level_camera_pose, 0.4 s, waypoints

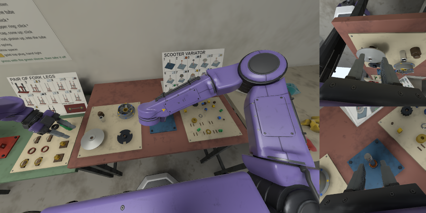R 6 504 333, 21 82 53, 93 0 -37, 38. L -441 500 228, 57 82 -7, 12 0 99, 40. Base. Head -9 53. Camera 605, 0 79 61, 100 0 0
R502626333521582553593500463038 L390625307557582493512500599040 B500500500 E500500

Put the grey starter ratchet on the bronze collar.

R507608336517582555596500470060
